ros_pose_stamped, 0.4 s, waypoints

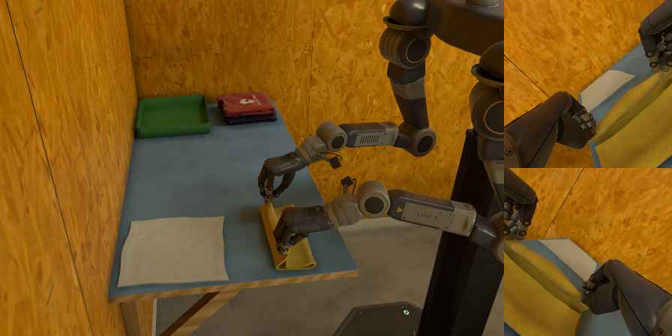R 458 -96 867, 40 11 -91, 89 18 41, 0, tips 16 38 124, 22 50 126, 2 47 125, -12 47 122, -28 49 109. L 457 98 866, 40 -10 -91, -90 16 -41, 0, tips 16 -36 124, 22 -49 125, 3 -46 125, -13 -47 121, -27 -49 110. Base. Camera 644 934 1564, -12 -86 -50, -99 14 -1
right_pose: {position: {x: 0.4577, y: -0.0965, z: 0.8666}, orientation: {x: 0.617, y: 0.758, z: 0.172, w: 0.123}}
right_gripper: {position: 0.0000}
right_thumb: {thumb_x: 0.0159, thumb_y: 0.0382, thumb_z: 0.1240}
right_index: {index_x: 0.0225, index_y: 0.0499, index_z: 0.1256}
right_middle: {middle_x: 0.0024, middle_y: 0.0466, middle_z: 0.1247}
right_ring: {ring_x: -0.0123, ring_y: 0.0467, ring_z: 0.1218}
right_little: {little_x: -0.0278, little_y: 0.0493, little_z: 0.1094}
left_pose: {position: {x: 0.4571, y: 0.0976, z: 0.8660}, orientation: {x: -0.624, y: 0.753, z: -0.170, w: 0.126}}
left_gripper: {position: 0.0000}
left_thumb: {thumb_x: 0.0156, thumb_y: -0.0359, thumb_z: 0.1237}
left_index: {index_x: 0.0219, index_y: -0.0494, index_z: 0.1254}
left_middle: {middle_x: 0.0026, middle_y: -0.0458, middle_z: 0.1249}
left_ring: {ring_x: -0.0129, ring_y: -0.0472, ring_z: 0.1212}
left_little: {little_x: -0.0273, little_y: -0.0494, little_z: 0.1095}
base: {forward: 0.0000, left: 0.0000, turn_left: 0.000}

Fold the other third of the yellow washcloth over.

right_pose: {position: {x: 0.4248, y: -0.0967, z: 0.8524}, orientation: {x: 0.603, y: 0.747, z: 0.217, w: 0.180}}
right_thumb: {thumb_x: 0.0188, thumb_y: 0.0693, thumb_z: 0.1089}
right_index: {index_x: 0.0182, index_y: 0.0299, index_z: 0.1158}
right_middle: {middle_x: 0.0045, middle_y: 0.0386, middle_z: 0.1201}
right_ring: {ring_x: -0.0123, ring_y: 0.0466, ring_z: 0.1211}
left_pose: {position: {x: 0.4241, y: 0.0984, z: 0.8520}, orientation: {x: -0.610, y: 0.742, z: -0.212, w: 0.181}}
left_thumb: {thumb_x: 0.0193, thumb_y: -0.0652, thumb_z: 0.1096}
left_index: {index_x: 0.0185, index_y: -0.0299, index_z: 0.1159}
left_middle: {middle_x: 0.0052, middle_y: -0.0373, middle_z: 0.1201}
left_ring: {ring_x: -0.0129, ring_y: -0.0470, ring_z: 0.1211}
left_little: {little_x: -0.0272, little_y: -0.0494, little_z: 0.1095}
base: {forward: 0.0000, left: -0.0001, turn_left: 0.000}
